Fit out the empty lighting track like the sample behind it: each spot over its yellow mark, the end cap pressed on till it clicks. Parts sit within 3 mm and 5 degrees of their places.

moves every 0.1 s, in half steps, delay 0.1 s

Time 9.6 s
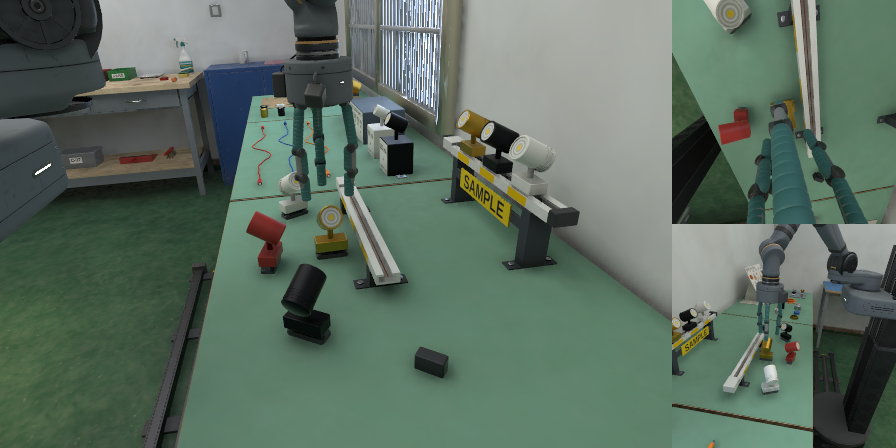C526 R493563419500600500576500565065e467445389

hold
R500502500
R502516506500502500500
R504532510500504500500
R504546508
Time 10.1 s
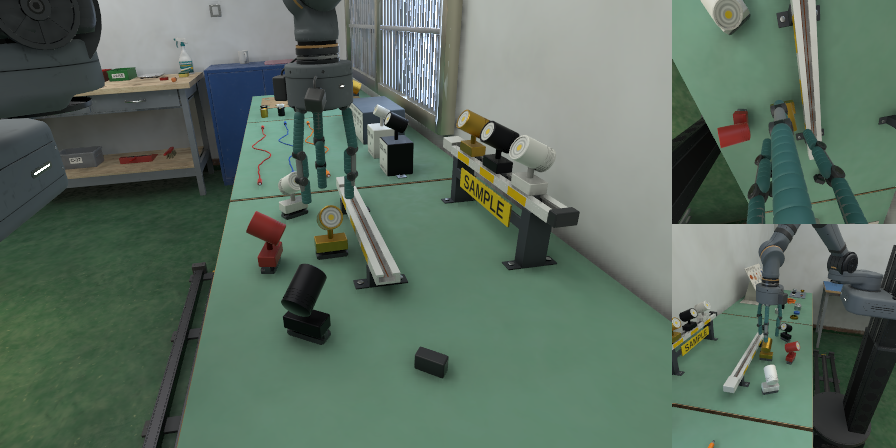C526 R493567420500600500577500564065e468447391

R502552504
R500544500
R500530500
R500516500
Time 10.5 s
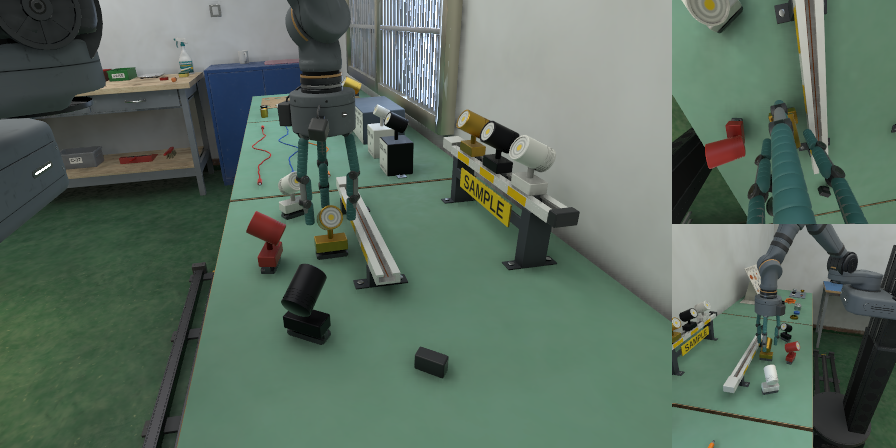C526 R494576420500600500577500563065e472453395

hold
hold
hold
R500500500500500500460
R500500500500500500460
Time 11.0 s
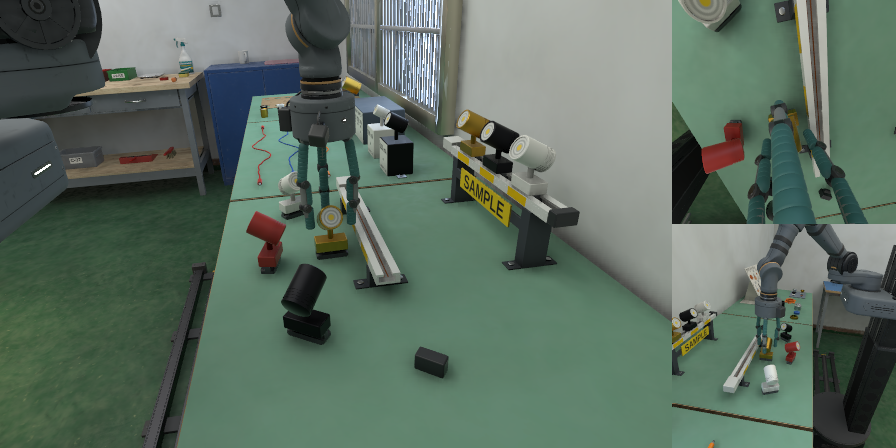C526 R494577420500600500577500563065e472454395

R500500500500500500460
R500500500500500500460
R500500500500500500460
R500500500500500500460
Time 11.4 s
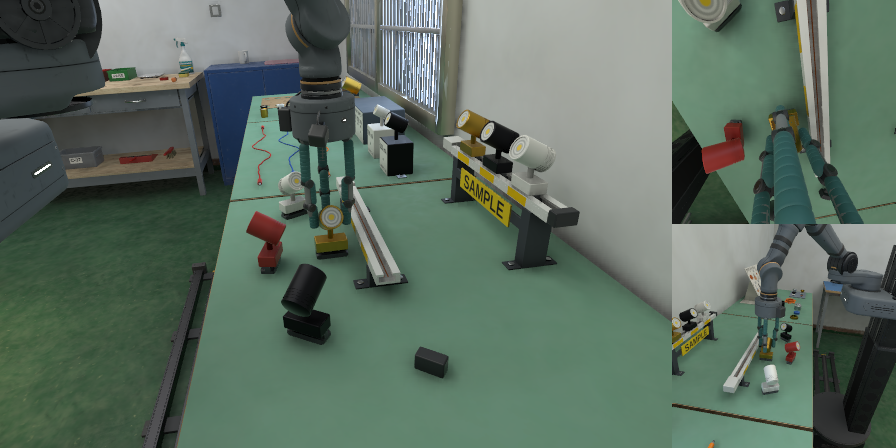C526 R493577420500600500578500563048e472454395

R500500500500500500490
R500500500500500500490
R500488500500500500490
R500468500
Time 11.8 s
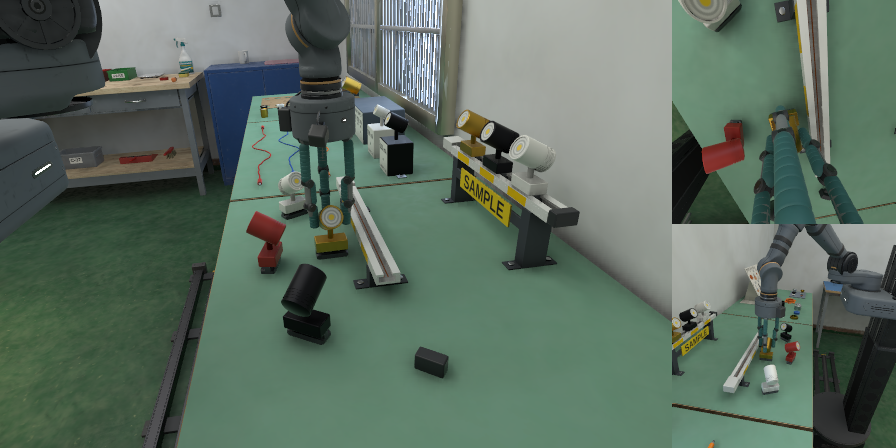C526 R494576420500600500578500563047e472453394

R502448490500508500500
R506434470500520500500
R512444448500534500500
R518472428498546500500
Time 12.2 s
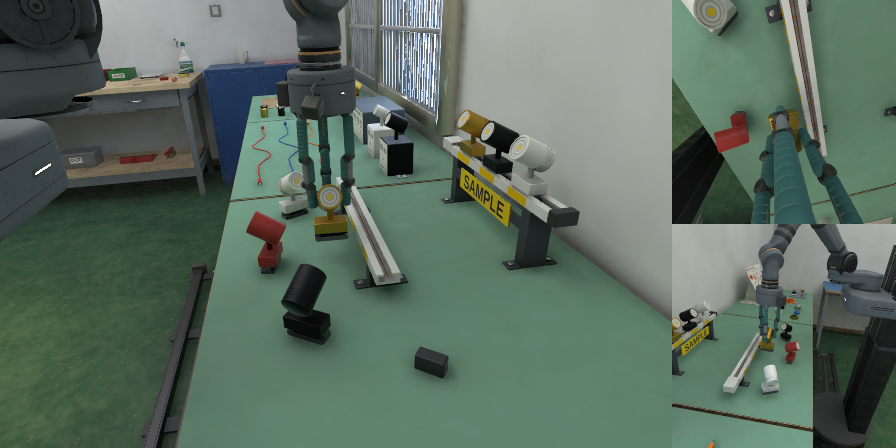C526 R495564414500600501586499551046e469444386

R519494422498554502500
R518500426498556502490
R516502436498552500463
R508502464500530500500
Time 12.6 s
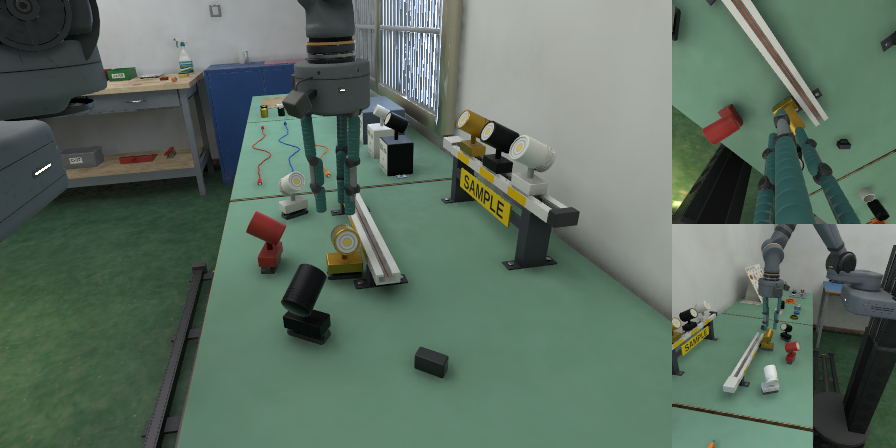C526 R499563398500600500599500513030e472441377

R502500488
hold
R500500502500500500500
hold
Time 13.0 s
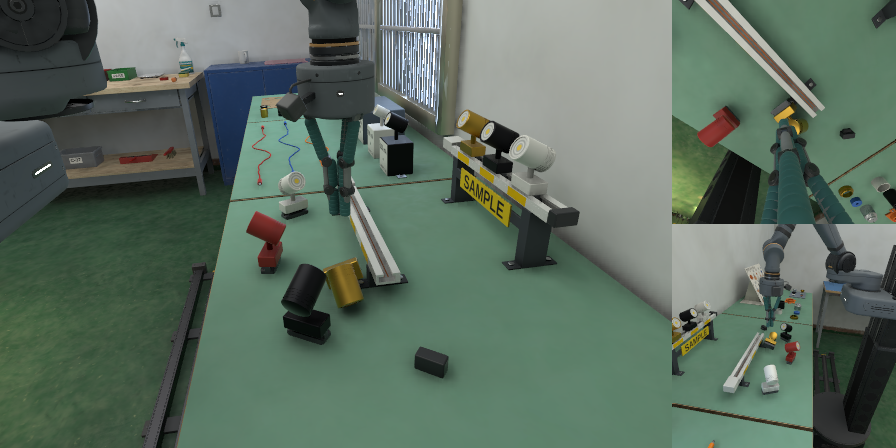C526 R499563396500600501600500509002e472440375

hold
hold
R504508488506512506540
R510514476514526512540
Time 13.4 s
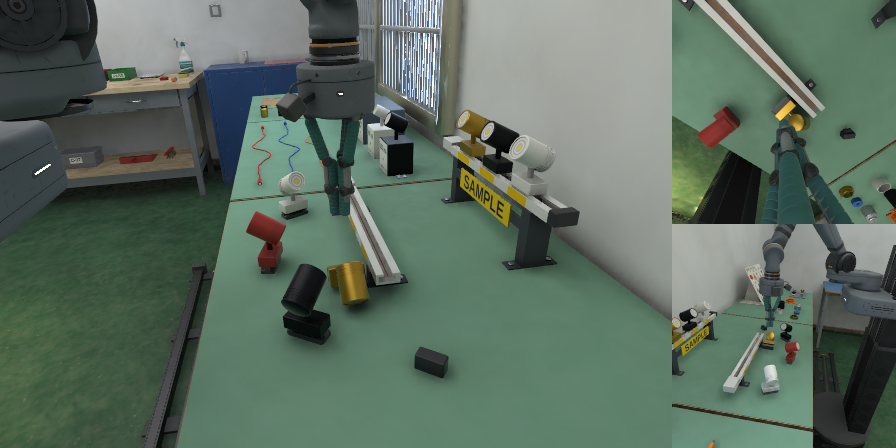C526 R499564396498600502600502505002e474441374

R516516468522536518540
R516514468526542524540
R514512472526546528540
R512512474524546530540
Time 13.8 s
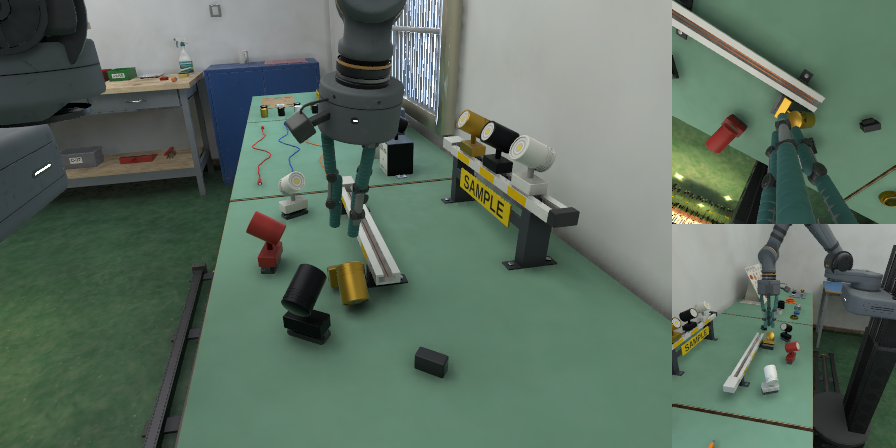C526 R502567389485597521595520476032e485445360

R512512476520544532532
R514512476520544536500
R512510476518542538500
R512510474516542540500
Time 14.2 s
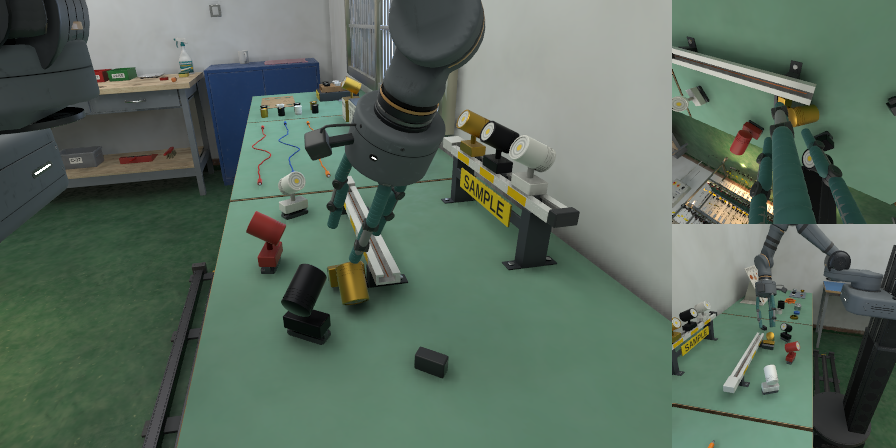C526 R505570383471586542574548453064e498454346

R512510474514538542500
R512510474514536542500
R514512472512534544500
R514514470510532546500
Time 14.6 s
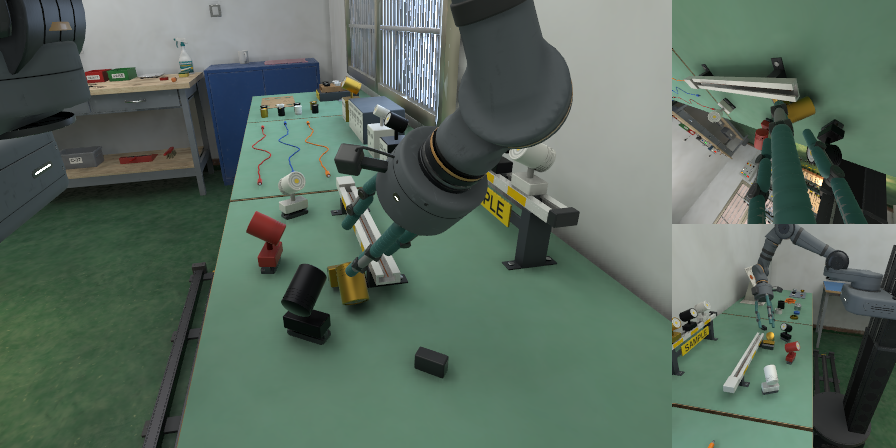C526 R507572378461572557544569443064e505465336

R512516470506528542500
R510518472506522536500
R506518482504514524500
R502520492502506512500
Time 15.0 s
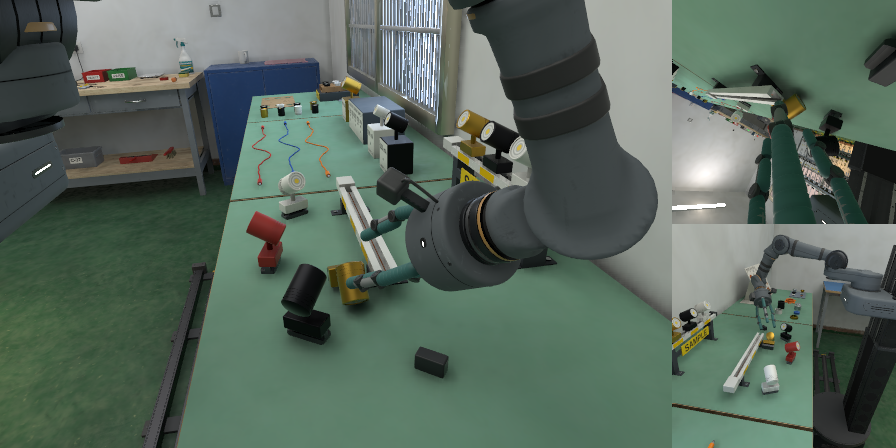C526 R509576371453555569509581442064e511486322

R500514498500502504500
hold
hold
hold
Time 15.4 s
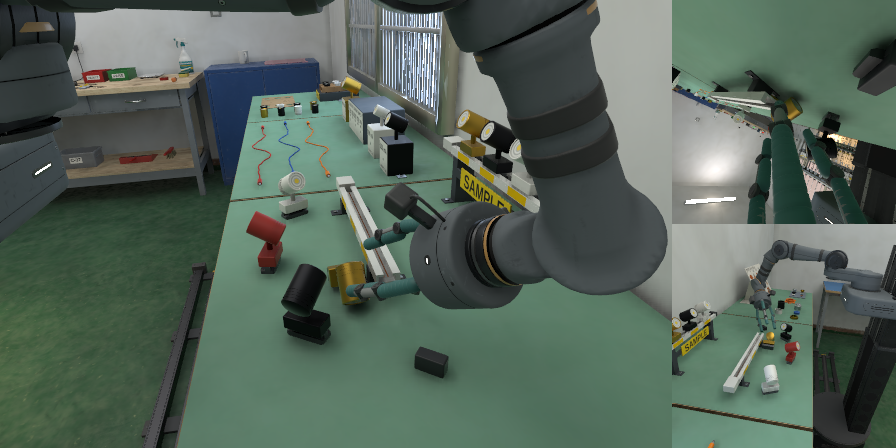C526 R509578371453554570506581442064e512489321

hold
R490512508498500500500
R482522514496500500500
R478524520496500500500
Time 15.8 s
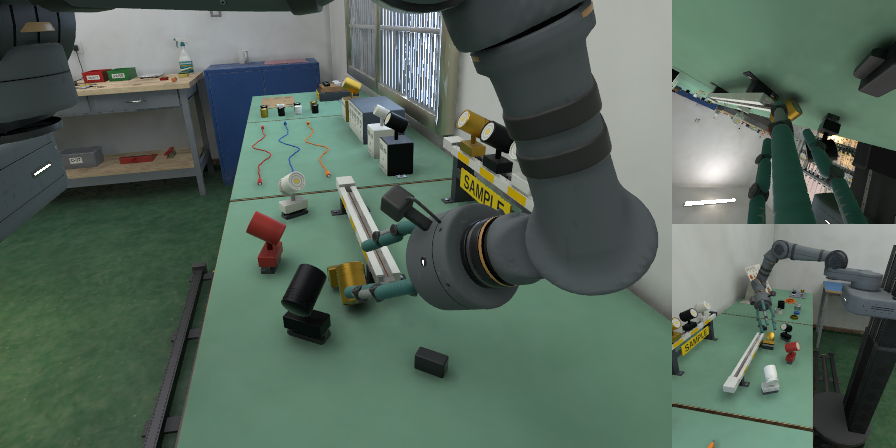C526 R507581373453555569507580441064e512489323

R482520520
R482520522
R484520522
R486518522
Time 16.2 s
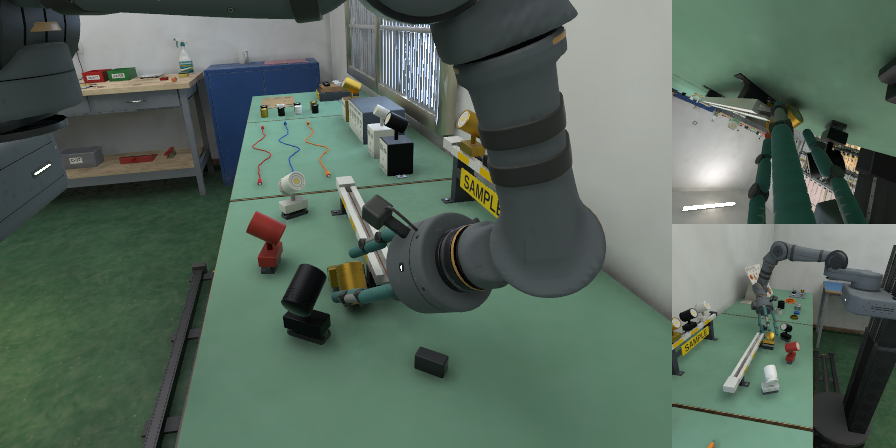C526 R503585377453555569506580440064e512490326

R488514518
R492508510
hold
hold
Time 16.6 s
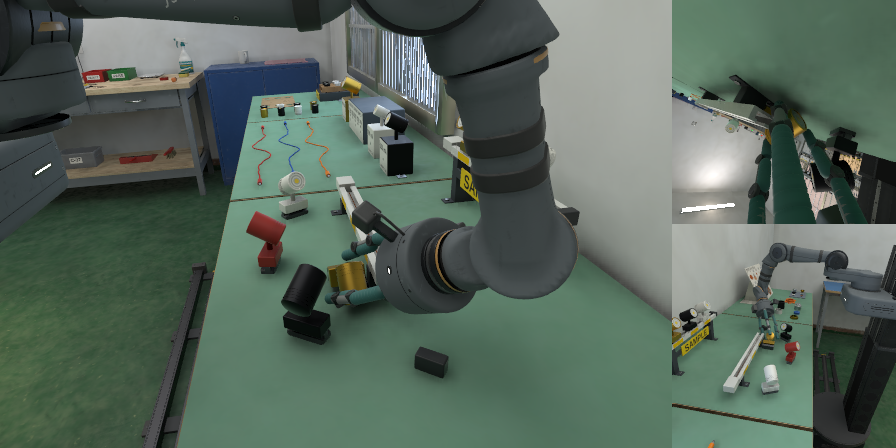C526 R501587380453555569507580440064e512492329

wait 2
R500500500498500500460
R500500500498500500460
R500500500500500500460
R500500500500500500460
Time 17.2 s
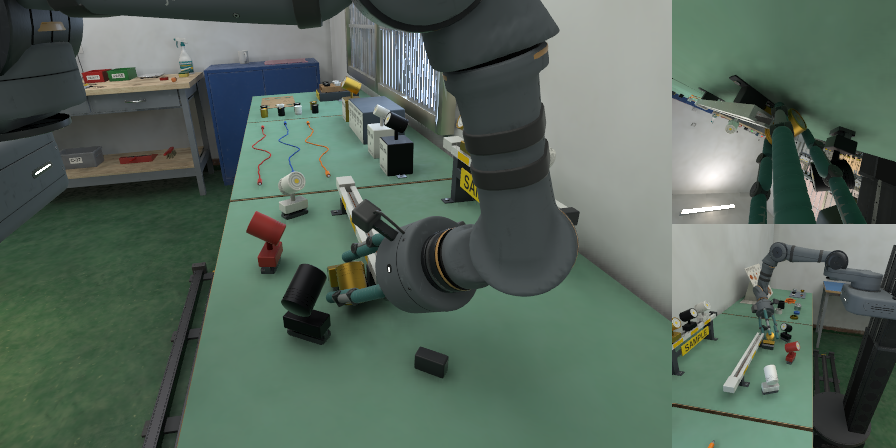C526 R501587380453556568506579440056e512492329

R500502498500500500460
R500502498500500498460
R498502498500498496460
R498504498
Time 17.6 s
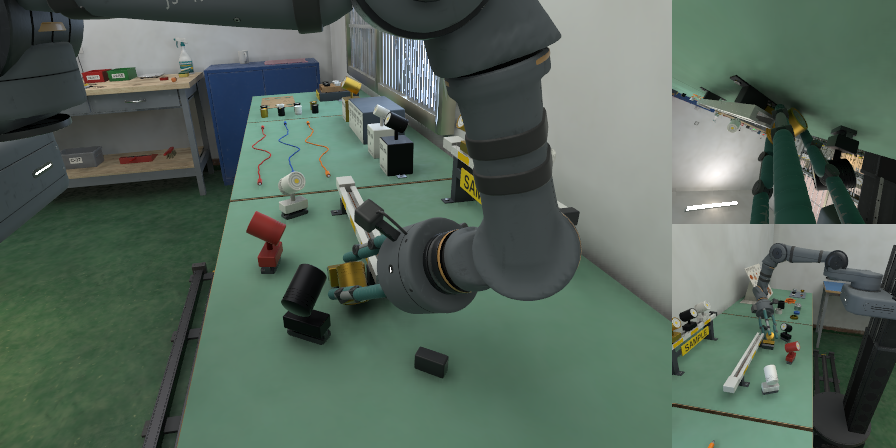C526 R502587380452554569504580440051e512493329

hold
hold
R498502496
R498490488
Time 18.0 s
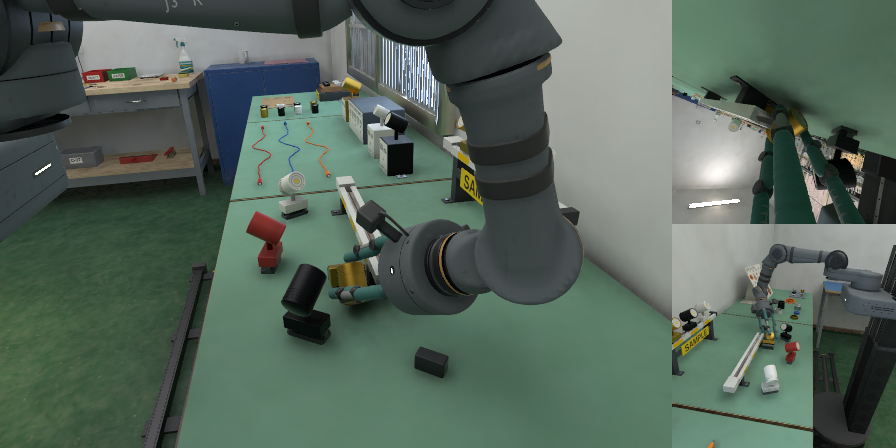C526 R502587380452553570503581441051e512493329

R498472478
R500446478498498492490
R502432486496500494490
R502428496490506504490
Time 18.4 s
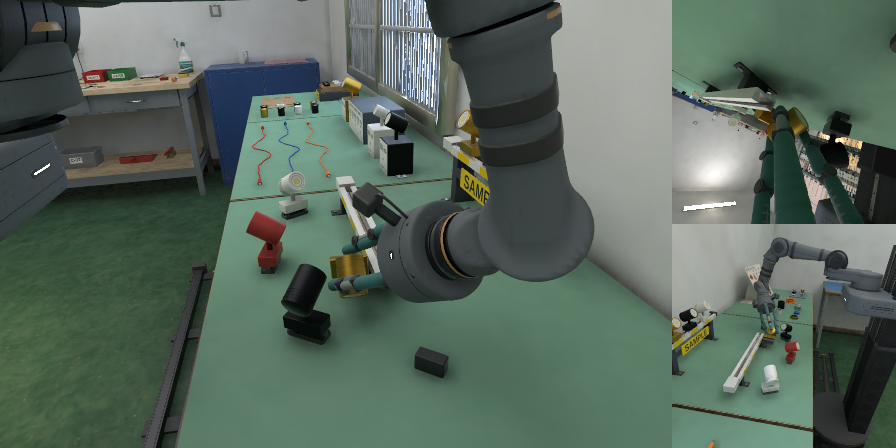C526 R502579376453556568506579440047e511486327

R502432498484512514490
R502450496474520522500
R504468496466528528500
R506480496464532530500
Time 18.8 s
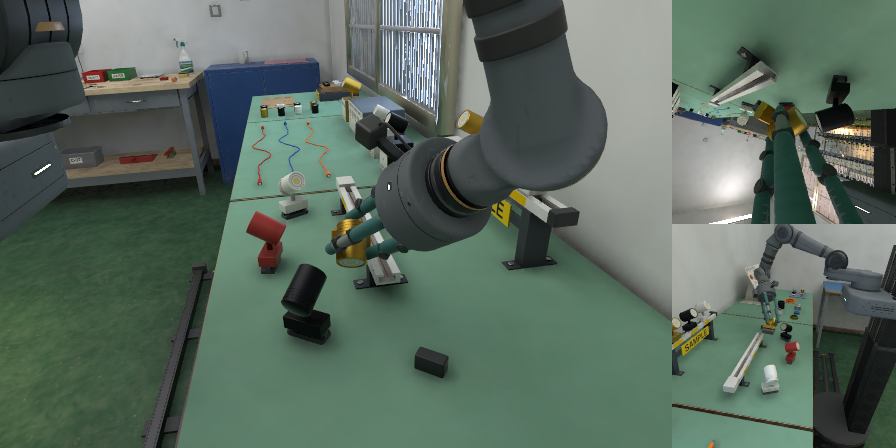C526 R503566375455563564485565426047e507468329

R510486494462534528500
R512490490462536526500
R514494490464536526500
R514500488464538526500
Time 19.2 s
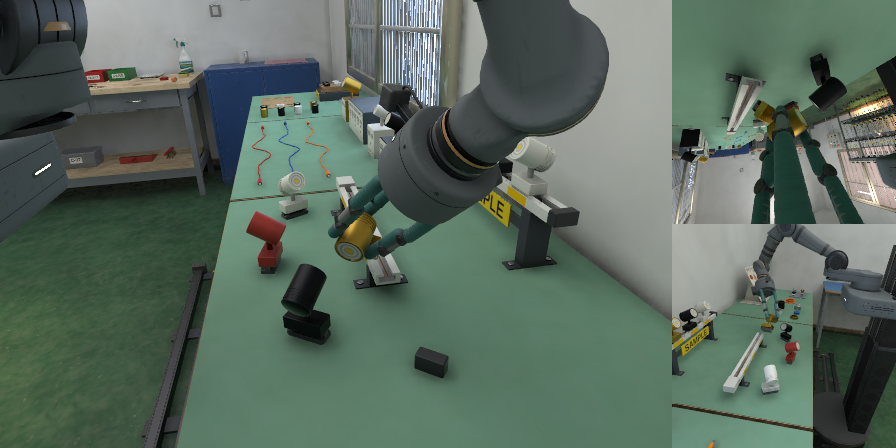C526 R505563374458571557453536419047e504462331

R516504490464538524500
R514506490464540522500
R514508490464542520500
R514508490466542520500
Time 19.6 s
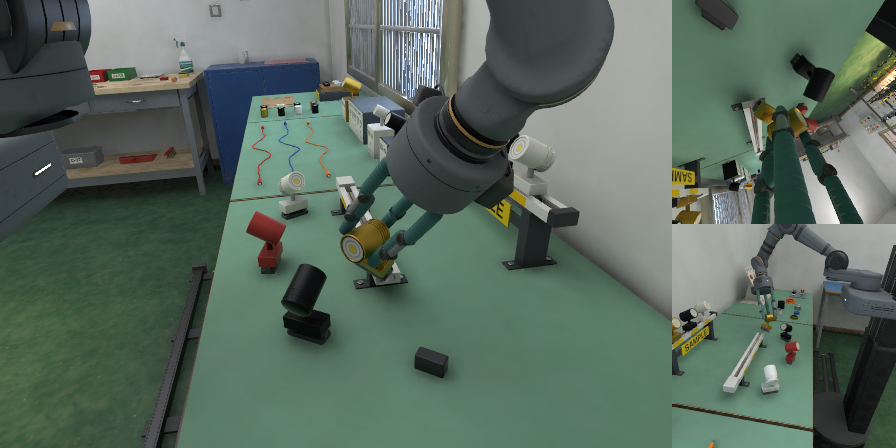C526 R508564372461577550429509430047e502460334

R514508490466542520500
R516508490466544518500
R516508488466544516500
R518508488468542514500
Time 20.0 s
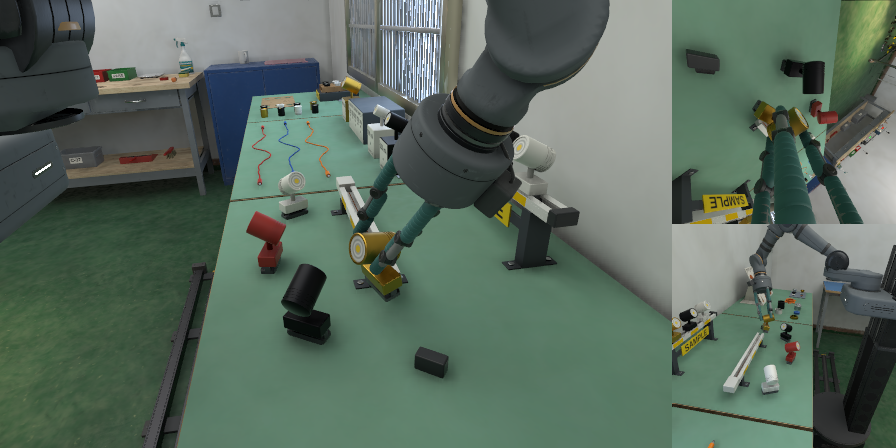C526 R511567369464584541411483458047e501458337

R518508488470540512500
R518510488476534510500
R516508492482526506500
R512506500490514502500
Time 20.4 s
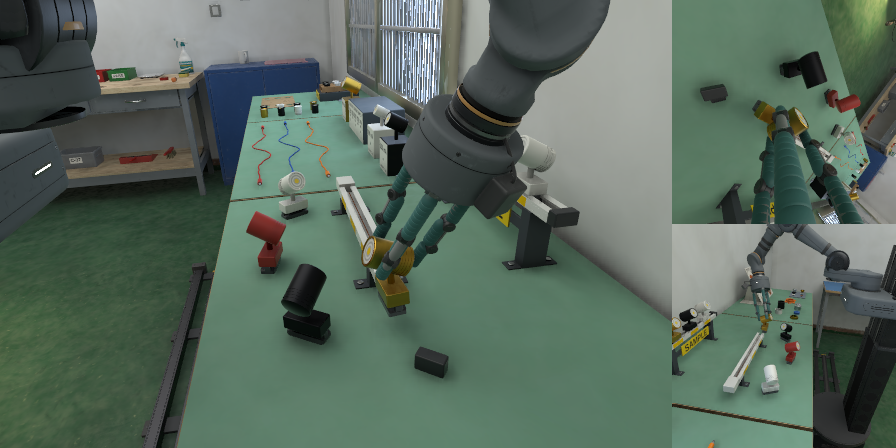C526 R516569367468589533405469491047e501458340

R506504510
R504502510500500500500
R502502506
hold
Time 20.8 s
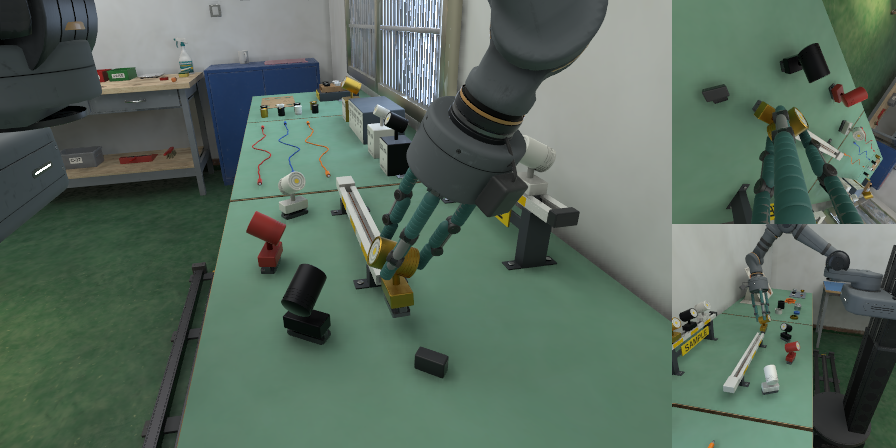C526 R517570368468589532405469493047e501459341

hold
R500498500
R500498500500500502500
hold
hold
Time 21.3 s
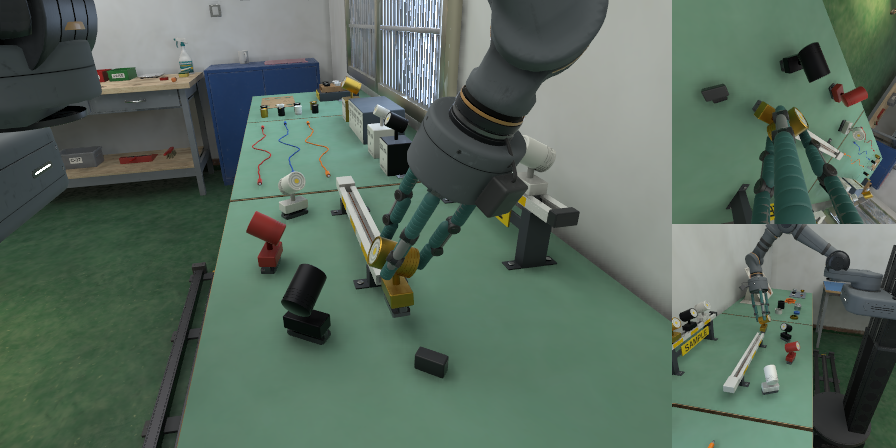C526 R517570368467589532406468493047e502460341

hold
R502496506506500502500
R502494512512498506500
R504494514514498506500
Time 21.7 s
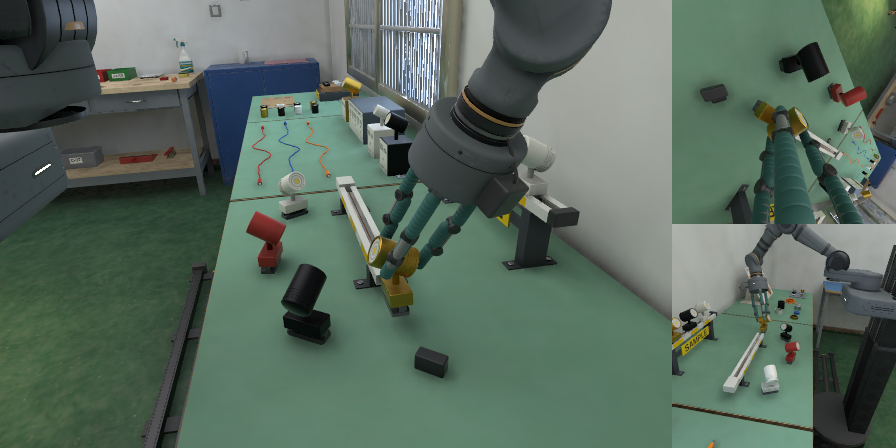C526 R517569369466587535406467492047e503461340

R502496516512498506500
R500496518
R498498520
R498500520
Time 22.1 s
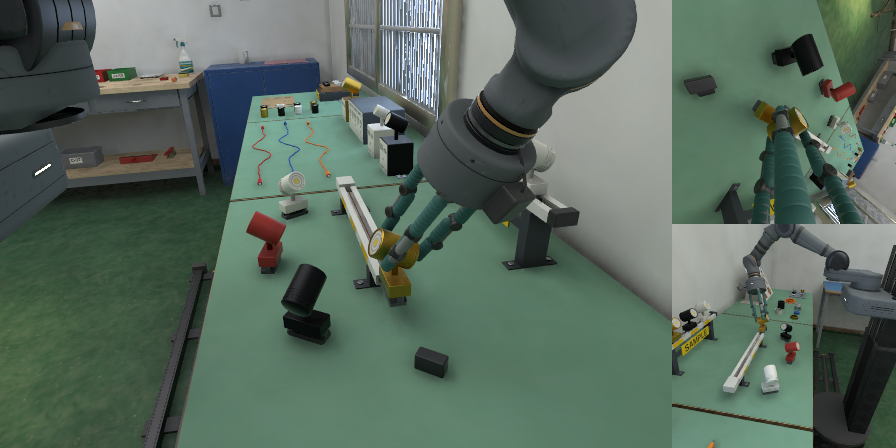C526 R517569373463584540407464488047e504464341

R496500522
R494498534
R494498550
R490498572
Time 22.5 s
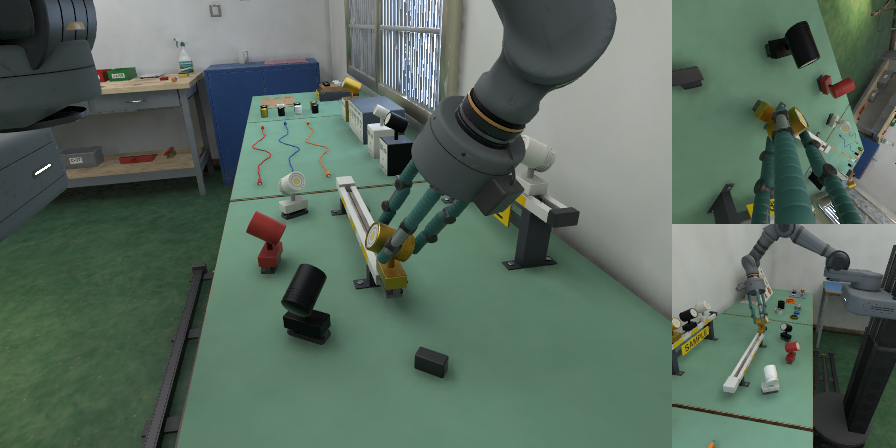C526 R517569378463584540407464488047e503464344

R489498590
R487498598
R487498600
R487498602
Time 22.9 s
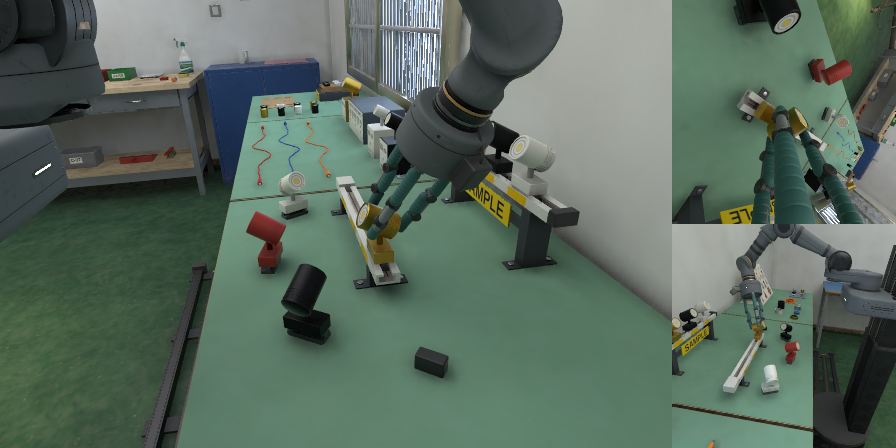C526 R514569399463584540407464488047e500465360

R487498602
R487498604
R487498602
R487498602
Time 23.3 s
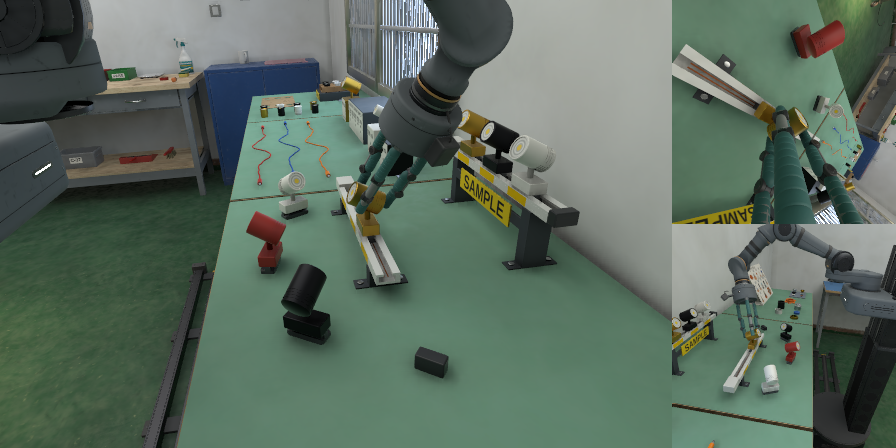C526 R511569419462584540407464488047e498468372

R487498602
R489498596
R489498588
R490498570
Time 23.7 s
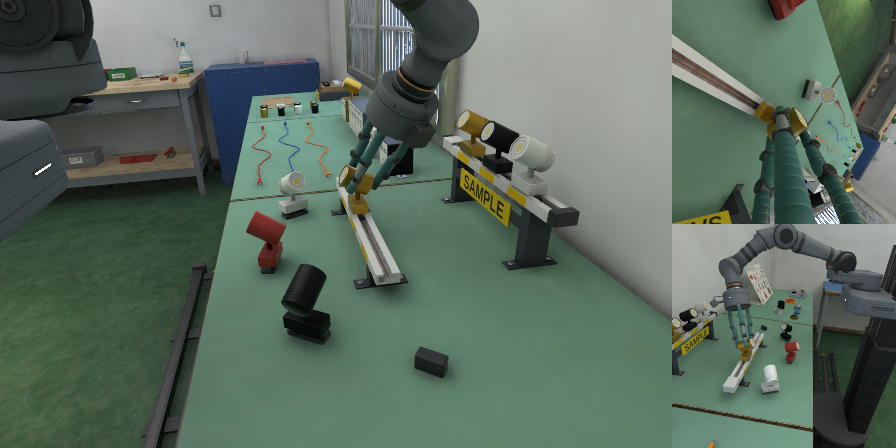C526 R508569444462584540407464488047e492478388

R494498550
R498498526
R498498518
hold
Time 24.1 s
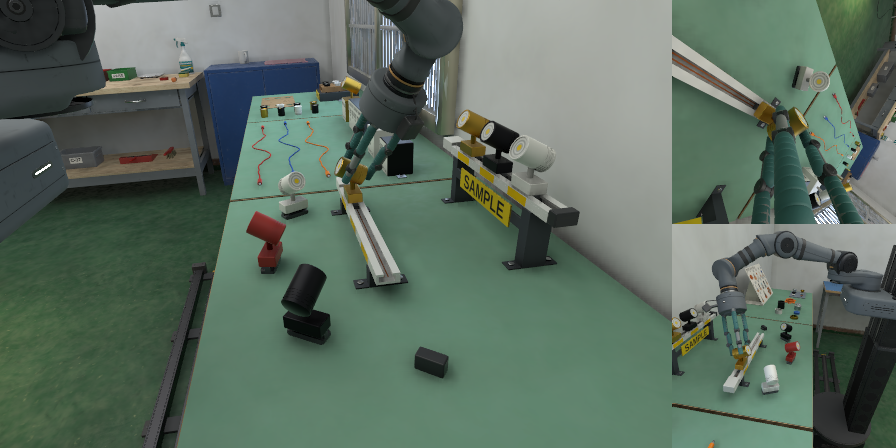C526 R507569453463584540407464488047e491482392

R502498500
hold
hold
hold
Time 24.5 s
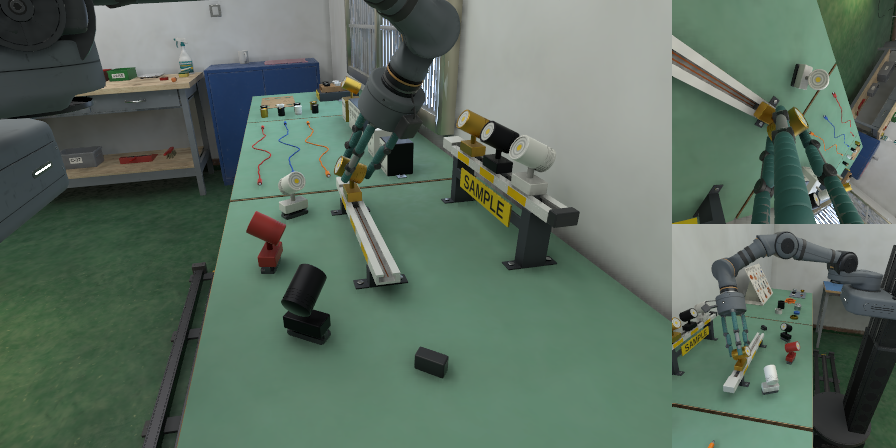C526 R506569454463584540407464488047e491482392

hold
R502500498500500500519
hold
hold
hold
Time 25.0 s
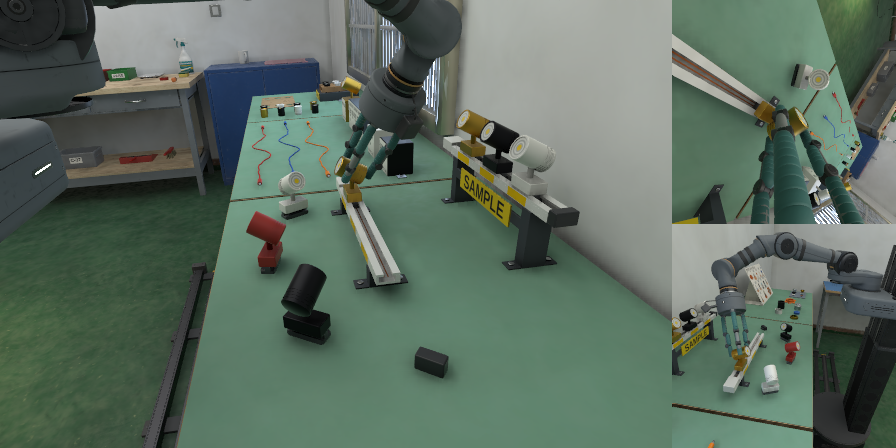C526 R507569453463583541407464488057e491482392

hold
hold
R500496498
R508480490
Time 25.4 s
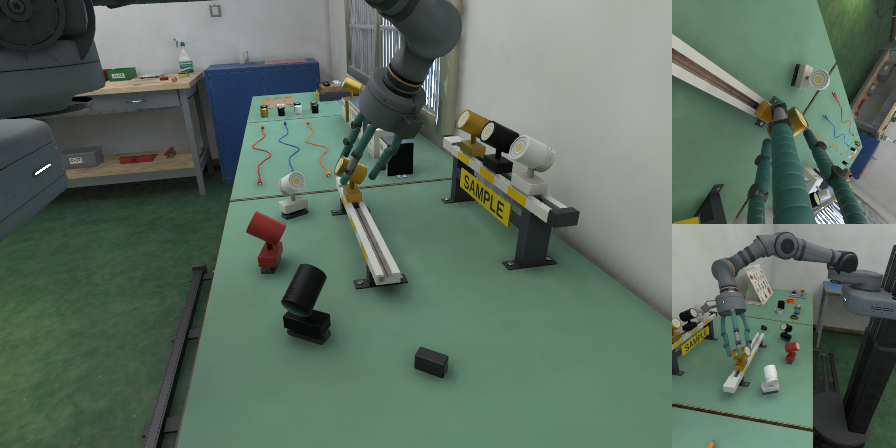C526 R507569453463583540407464488066e491482392

R514464476
R510458446496500496500
R497460418494500494500
R483474400490500492500
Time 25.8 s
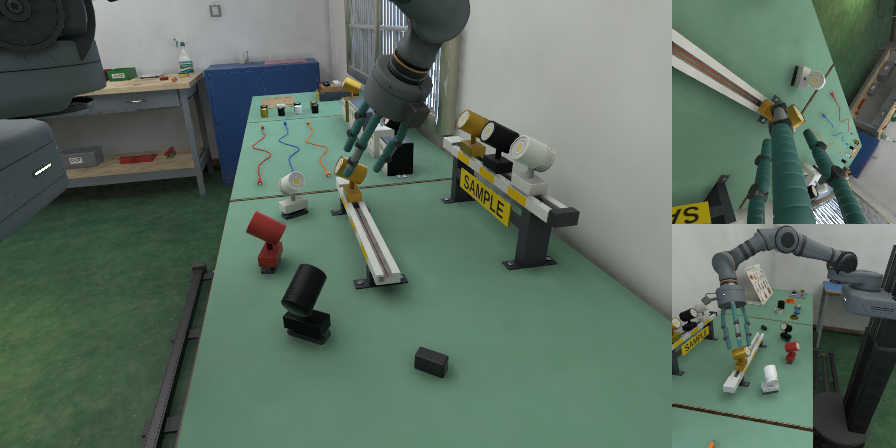C526 R509561445465585539407466489066e490469385

R471490392486498488500
R465500392482498486500
R463500392480498486500
R465500390480498484500
